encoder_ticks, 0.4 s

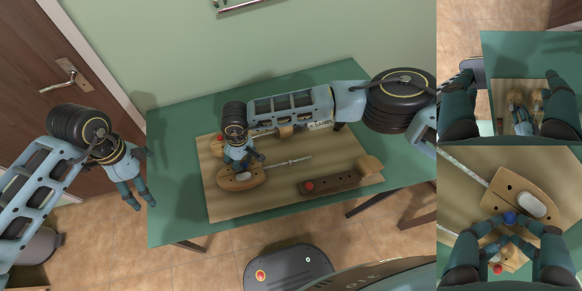R joints 83 -2 -100 68 -93 78 129, 469 73 69, 1 0 -100, -53 85 0, 21, tips 19 -17 131, 19 20 131, -19 9 129, -19 -6 128. L joints 124 74 -117 113 -80 92 33, 423 331 230, 0 0 -100, 100 -8 0, 112, tips 19 66 131, 19 -66 131, -19 -66 131, -19 66 131. Torso joints 663. Base. Camera 166 136 677, 53 -1 -85, -27 -95 -15
2994,2027,908,2823,988,2935,3517,21,19,-17,131,19,20,131,-19,9,129,-19,-6,128,3460,2885,714,3337,1142,3090,2426,112,19,66,131,19,-66,131,-19,-66,131,-19,66,131,663,0,0,2048

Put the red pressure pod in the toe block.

3012,2048,918,2862,995,2950,3532,31,19,-23,131,19,23,131,-19,22,131,-19,-22,131,3460,2885,714,3337,1142,3090,2427,112,19,66,131,19,-66,131,-19,-66,131,-19,66,131,663,0,0,2048
